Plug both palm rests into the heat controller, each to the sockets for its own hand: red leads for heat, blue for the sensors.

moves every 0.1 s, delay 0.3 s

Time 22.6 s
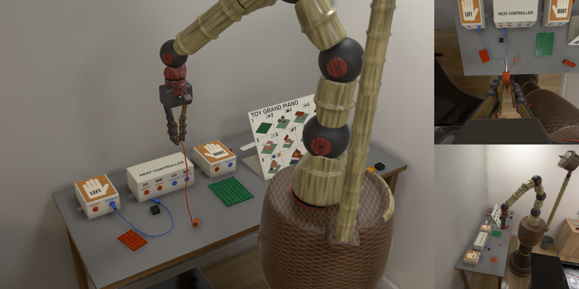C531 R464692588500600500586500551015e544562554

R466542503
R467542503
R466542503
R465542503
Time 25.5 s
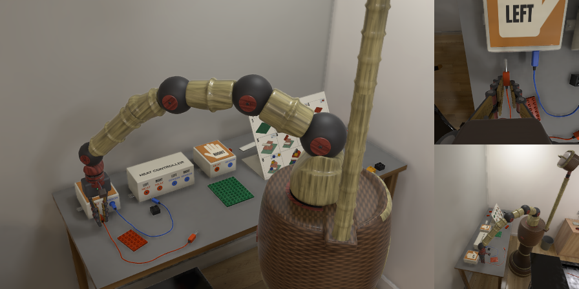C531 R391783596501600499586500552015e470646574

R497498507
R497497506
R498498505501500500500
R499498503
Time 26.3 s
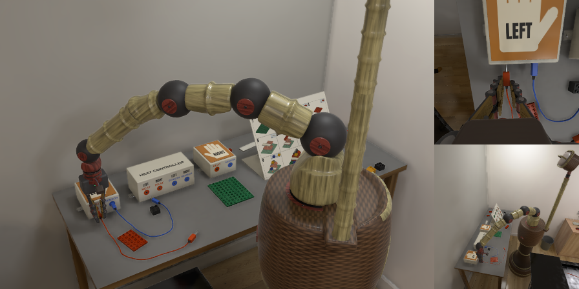C531 R388783601501600499586499551015e469650576

R500498501
R499497503
R498497506501500501500
R496496509
R495495511502500502500
R494495511
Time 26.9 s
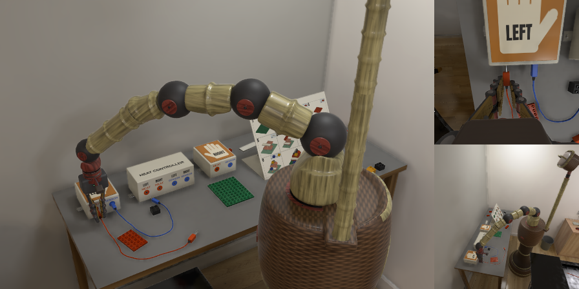C531 R388783602501600499586499551015e469651576

R493494513
R493494514502500502500
R494494512
R494494511
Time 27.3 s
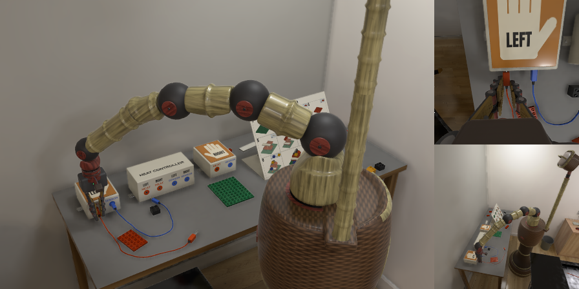C531 R386783604501600500586499551015e469653577

hold
R494494511
hold
hold
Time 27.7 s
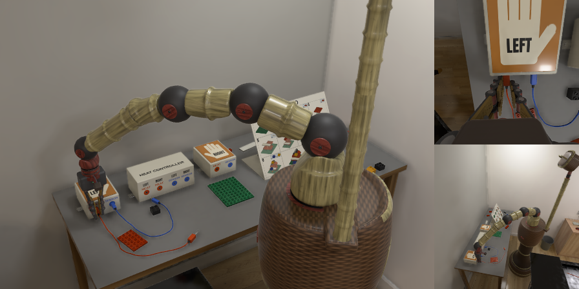C531 R385783606501600500586499551015e469656578

hold
R497496507502500501500
R499497502500500500518
R500498502
hold
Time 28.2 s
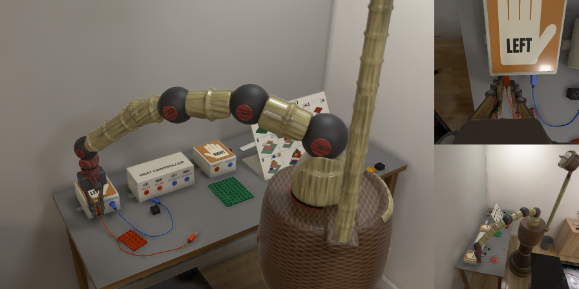C531 R385783606501600499586499551015e468657578

hold
hold
R502498500
hold
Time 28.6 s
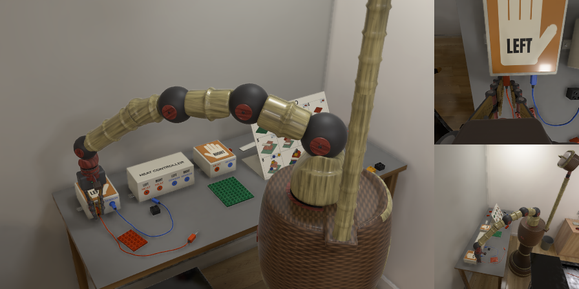C531 R385783606502600498586499552015e468657578

hold
R502497499
R502494498
R503489497
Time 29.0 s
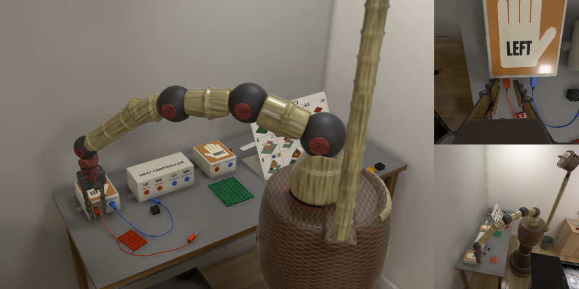C531 R385783607501600499586499551033e469656578

R509483496500498500500
R516479496500496500500
R525476498500493501500
R534476500500490501500
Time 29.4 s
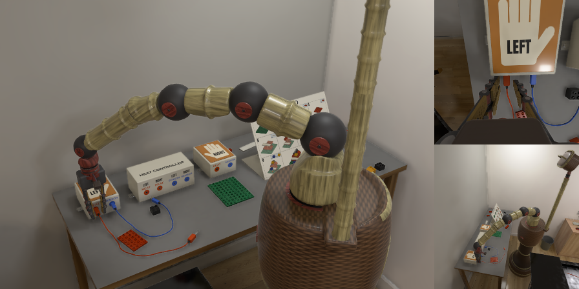C531 R385781606501600499586499551033e469654578

R542482505500487500500
R545491511500485500500
R544499519500485499500
R542504525500486499500
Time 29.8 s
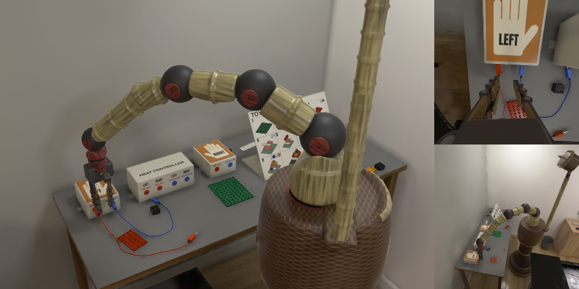C531 R395773606500600500580500560033e473637578

R541508529500486499500
R540510531500487499500
R540511532500487499500
R538510532500487500500
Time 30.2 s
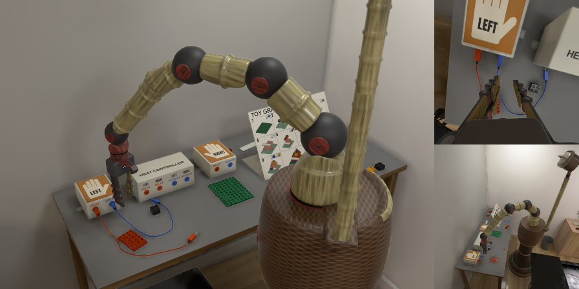C531 R413771613500600500566500575033e481627583

R535509528500488500500
R529507523500490499500
R520505515501494499500
R513503508501496500500
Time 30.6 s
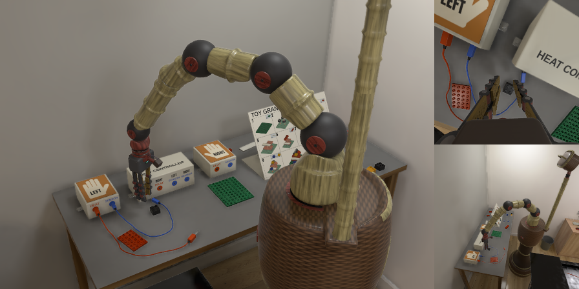C531 R429777627500600499550501587033e488626593

R506500503
hold
hold
R501498499
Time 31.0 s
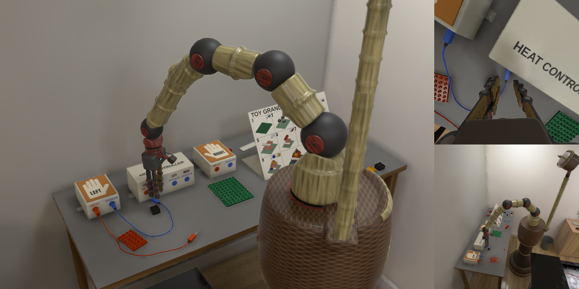C531 R438780635500600499540501592033e492627599

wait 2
R501499499500502500490
R501501499500504500500
R501504498500507500500
R500506498500509500500
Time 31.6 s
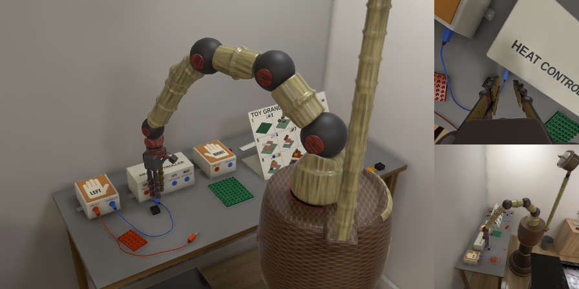C531 R438780635500600499540501592033e492627599

R500508498500511500500
R500509499500511500500
R500510498501509500500
R501510498501507500500
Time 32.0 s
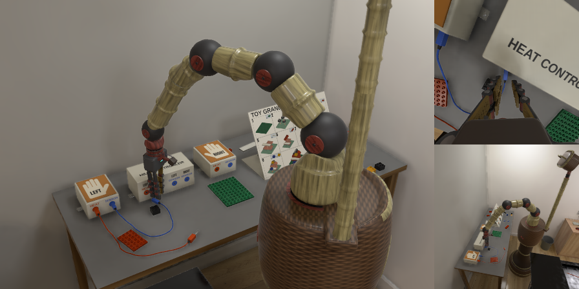C531 R439782635500600499548501588023e491629599

R501510498
R501510499
R501508499
R500504499500500500477
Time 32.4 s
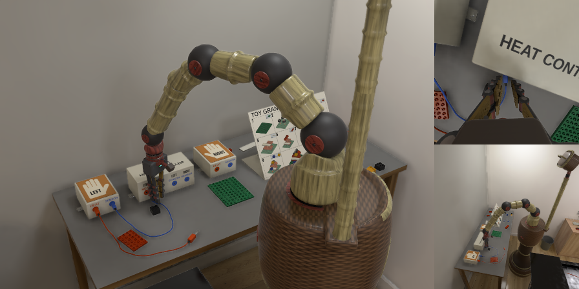C531 R438787634501600499560500580023e490632599

hold
hold
hold
hold
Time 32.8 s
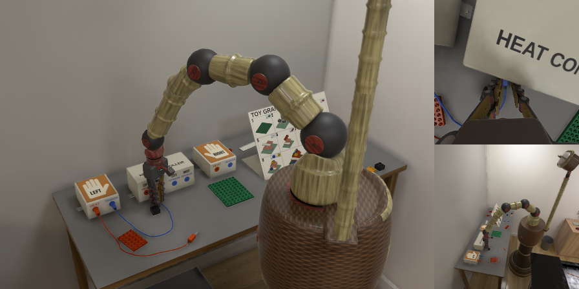C531 R438791634501600499560500580023e489636600

hold
hold
hold
hold
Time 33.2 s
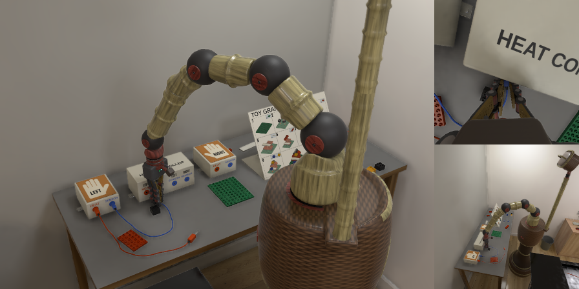C531 R438791634501600499560500580012e489636600

R502494498
R503490496
R505483494500501500500
R509478493500502500500
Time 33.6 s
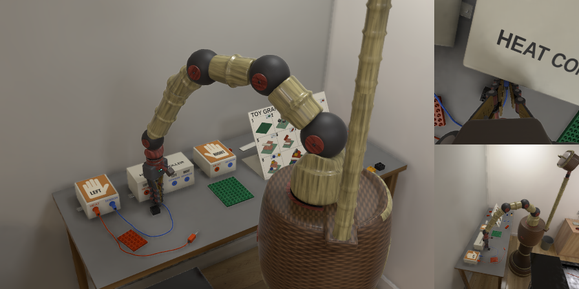C531 R438791634501600499560500580012e489636600

R518476496500506500500
R527478501500511500500
R537483507500516500500
R541489512499520500500
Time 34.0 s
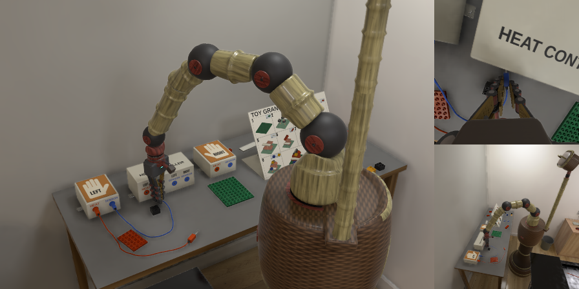C531 R440785632501600500561500579012e491630598

R537496514499518499500
R527501514500514499500
R513506511501509499500
R504509508
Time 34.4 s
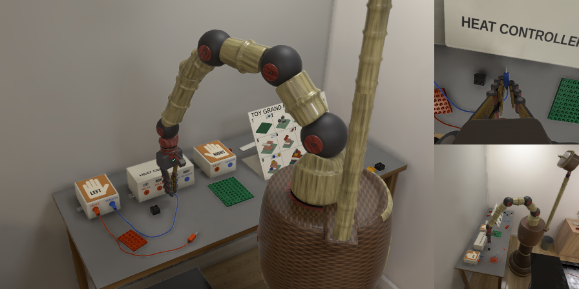C531 R454779635500600499577501564012e499620601

R499507505
R499503503
hold
hold
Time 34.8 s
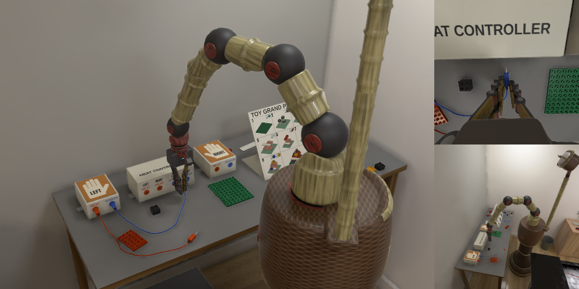C531 R461782641501600499585500552012e501623605

R500498499
hold
hold
hold
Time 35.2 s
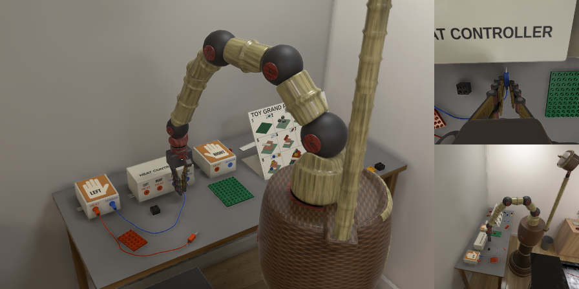C531 R461783642501600499585500552012e501623606

hold
R500497502
R498497504500501500500
R496497506
R495497507
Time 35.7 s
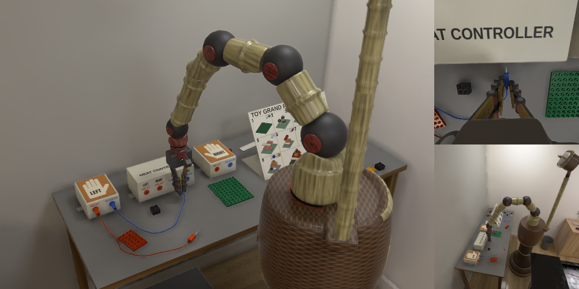C531 R460783642501600499585500552012e501623606

R496498507
R497498506
R498498505
R498497504500500501500
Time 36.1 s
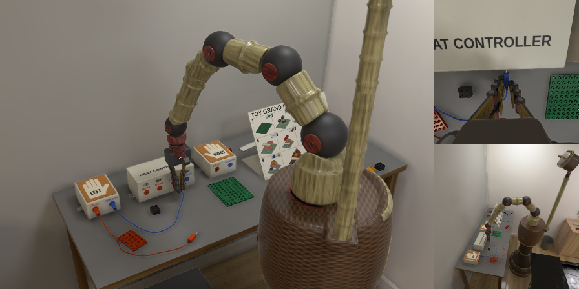C531 R458782644501600499586500551012e501624607

hold
hold
hold
R499496502
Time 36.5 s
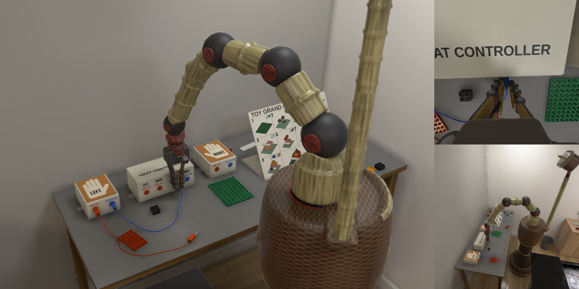C531 R457783647501600499586500551012e501626608

R498496504502500501500
R496495508503500502500
R494495511
R494494511503501502500
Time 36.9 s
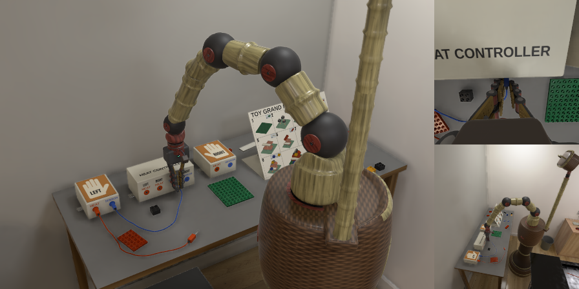C531 R457782647501600498586500551012e501626608

R494494511
hold
R493494511
hold
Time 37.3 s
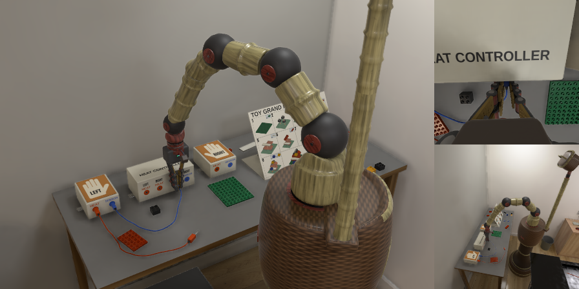C531 R456783648500600499586500551012e501627609

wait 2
R497496506502500501500
R499497502500500500521
R500497502
R500498502
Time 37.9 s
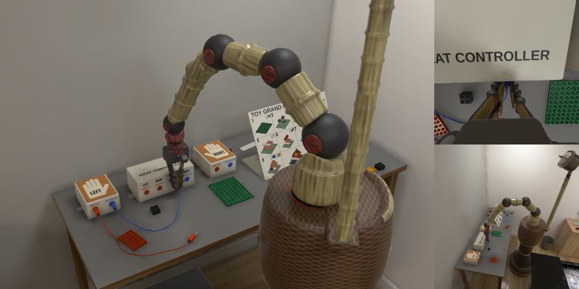C531 R456783648501600499586500551012e500627609

hold
hold
hold
hold
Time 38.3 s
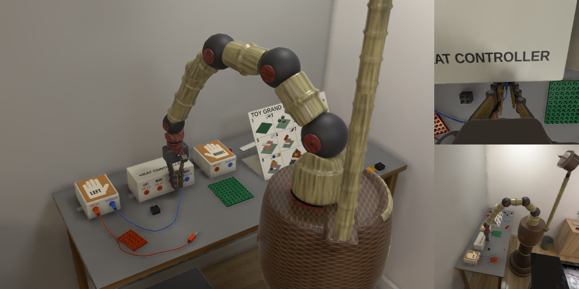C531 R456783648501600498586500552016e500627609

hold
R499496500
R500492499
R501487497501501501500
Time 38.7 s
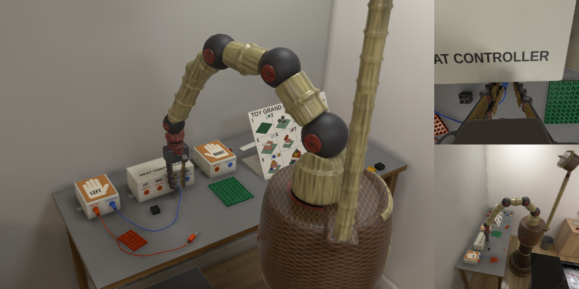C531 R457783648501600498586500551032e500627609

R504481489501504501500
R508479480500507500500
R511478469500512500500
R513482460500518500500
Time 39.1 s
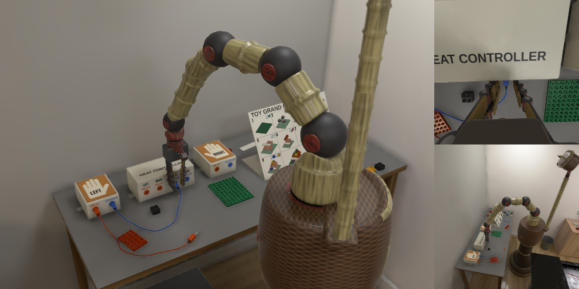C531 R456780648500600499586500550033e501625608

R514488452500523500500
R514493448500525500500
R514498446500525500500
R513502446500524500500
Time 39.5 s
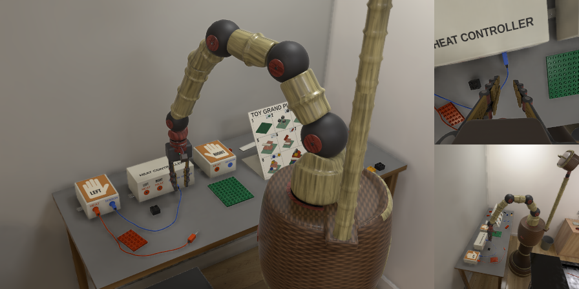C531 R461772634500600500595500531033e503614601

R511506446499523500500
R510508445499522500500
R509509446499521499500
R509510446499521499500
